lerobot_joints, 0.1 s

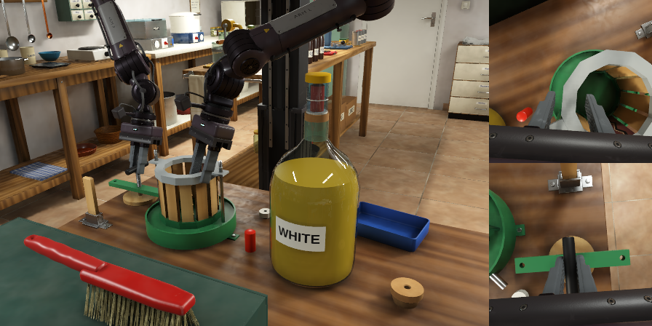R joints 53 45 -115 90 -18 -36 -62, 408 -217 91, 34 0 -94, 0 -100 0, 15. L joints 48 28 -84 79 -42 -34 88, 504 58 160, 29 -17 -94, -50 -87 0, 42. Torso joints 946. Base. Camera 1215 558 511, -82 -45 -36, -47 88 -3
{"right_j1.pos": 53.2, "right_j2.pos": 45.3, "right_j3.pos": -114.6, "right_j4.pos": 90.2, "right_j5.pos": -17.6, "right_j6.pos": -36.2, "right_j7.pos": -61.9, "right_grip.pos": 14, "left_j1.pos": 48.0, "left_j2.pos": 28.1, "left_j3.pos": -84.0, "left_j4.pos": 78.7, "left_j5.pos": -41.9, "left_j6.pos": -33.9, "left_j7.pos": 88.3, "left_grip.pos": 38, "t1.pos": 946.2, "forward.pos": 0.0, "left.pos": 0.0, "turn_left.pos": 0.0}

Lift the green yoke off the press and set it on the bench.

{"right_j1.pos": 53.1, "right_j2.pos": 45.1, "right_j3.pos": -114.6, "right_j4.pos": 89.9, "right_j5.pos": -17.7, "right_j6.pos": -36.0, "right_j7.pos": -61.9, "right_grip.pos": 42, "left_j1.pos": 48.1, "left_j2.pos": 28.0, "left_j3.pos": -83.9, "left_j4.pos": 78.5, "left_j5.pos": -42.0, "left_j6.pos": -33.7, "left_j7.pos": 88.3, "left_grip.pos": 8, "t1.pos": 946.2, "forward.pos": 0.0, "left.pos": -0.1, "turn_left.pos": 0.0}
